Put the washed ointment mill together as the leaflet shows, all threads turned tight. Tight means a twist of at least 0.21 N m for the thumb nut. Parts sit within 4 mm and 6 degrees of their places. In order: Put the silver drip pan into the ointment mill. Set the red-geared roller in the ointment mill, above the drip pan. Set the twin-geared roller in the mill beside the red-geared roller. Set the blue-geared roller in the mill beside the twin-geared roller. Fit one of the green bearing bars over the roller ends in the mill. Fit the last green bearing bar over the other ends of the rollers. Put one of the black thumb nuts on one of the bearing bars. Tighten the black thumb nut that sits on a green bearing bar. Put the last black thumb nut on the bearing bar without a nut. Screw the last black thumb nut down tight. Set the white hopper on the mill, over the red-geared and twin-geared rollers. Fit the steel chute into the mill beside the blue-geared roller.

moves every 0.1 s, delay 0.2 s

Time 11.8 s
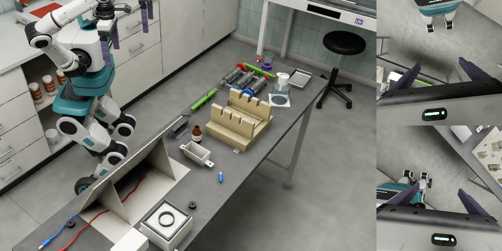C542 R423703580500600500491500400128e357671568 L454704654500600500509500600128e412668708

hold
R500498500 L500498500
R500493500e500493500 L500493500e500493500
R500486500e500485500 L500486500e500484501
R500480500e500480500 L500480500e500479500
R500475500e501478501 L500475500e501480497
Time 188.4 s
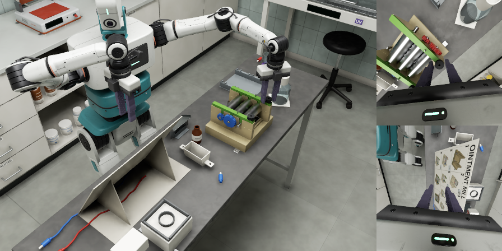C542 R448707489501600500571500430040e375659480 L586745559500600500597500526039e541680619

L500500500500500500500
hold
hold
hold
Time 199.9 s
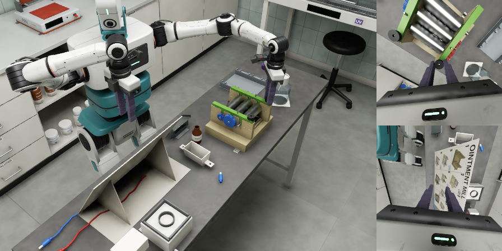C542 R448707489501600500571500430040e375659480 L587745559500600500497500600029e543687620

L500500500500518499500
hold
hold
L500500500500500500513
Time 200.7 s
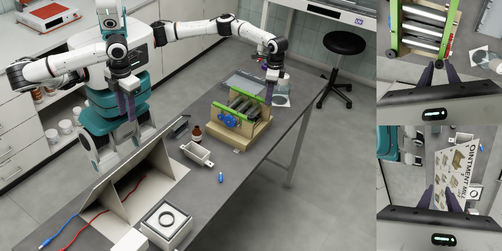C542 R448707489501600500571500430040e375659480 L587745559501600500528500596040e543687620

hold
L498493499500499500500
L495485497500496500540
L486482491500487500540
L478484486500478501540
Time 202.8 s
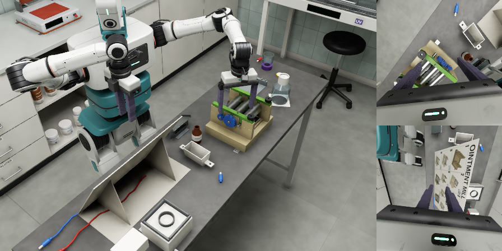C542 R448707489501600500571500430040e375659480 L547737534500600500404500471118e538676609

L479500487500461500500e492489489
L479501487500461500500
L480502487500460500500
L479501486500460501500
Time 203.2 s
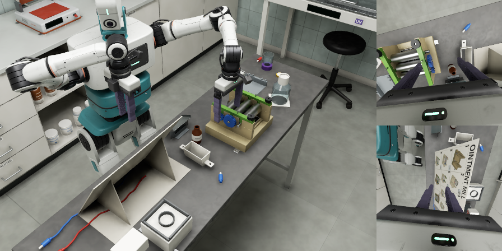C542 R448707489501600500571500430040e375659480 L538738529500600500437500422118e535673605

L478502486499461500500
L478503486500461500500
L477505486500461500500
L476506484500462500500
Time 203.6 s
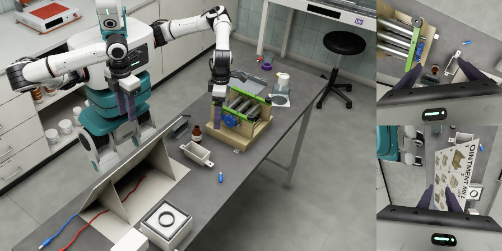C542 R448707489501600500571500430040e375659480 L529739523500600500492500400118e532670599

L474509484500463500500
L473513483499464501500e486494482
L474520484500468501500e487499481
L476525485500474500500
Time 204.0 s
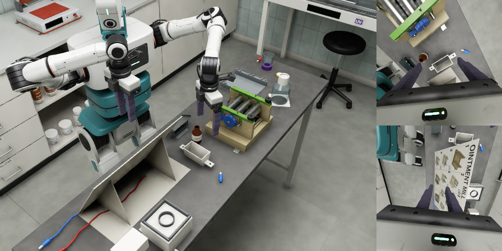C542 R448707489501600500571500430040e375659480 L518742516500600500547500412118e527668592

L483527489500483500500
L492524494500492500500
L497518498499497500500
L499511500
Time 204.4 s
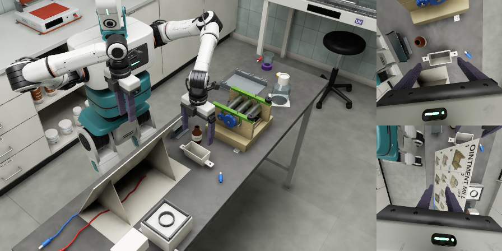C542 R448707489501600500571500430040e375659480 L509753511500600501574500432118e522669583

L500506501
hold
hold
hold
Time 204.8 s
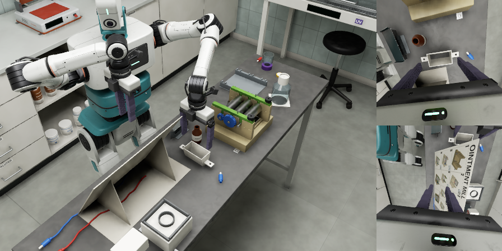C542 R448707489501600500571500430040e375659480 L508757511500600500575500433118e522671583

L500506499
L500514499
L501524499501500501500
L501530498
L500529499500499500500
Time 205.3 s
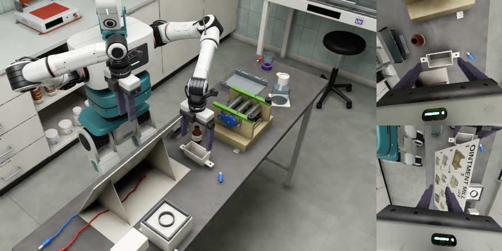C542 R448707489501600500571500430040e375659480 L508760511500600500574500433118e522673582

L500524500
L500517500
L500512500
L500506500
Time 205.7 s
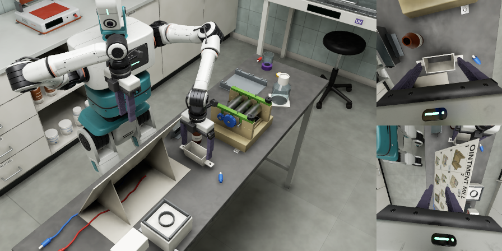C542 R448707489501600500571500430040e375659480 L509772510500600500575501434118e523679579

hold
hold
L500500500500500500460
L500500500500500500460
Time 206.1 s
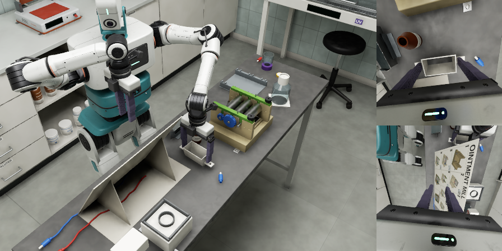C542 R448707489501600500571500430040e375659480 L509775510500600500575500434118e523680579

L500500500500500500460
hold
L500500500500500500460
L500500500500500500490
L500500500500500500490
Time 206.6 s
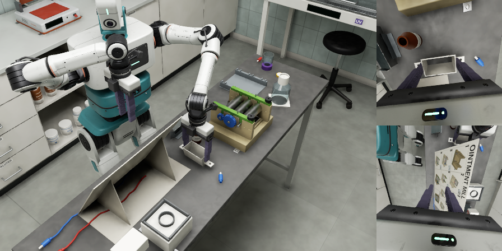C542 R448707489501600500571500430040e375659480 L509775510500600500575500434099e523680579

L500500500500500500490
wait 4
L500492500
L500481500
L500465500
L500452500
L503442502500502500500
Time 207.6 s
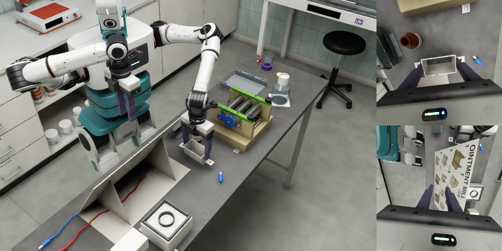C542 R448707489501600500571500430040e375659480 L509772510500600500575500434099e523678579

L507439506501504500500
L517446514501510500500
L528458522500517500500
L533471527500523500500
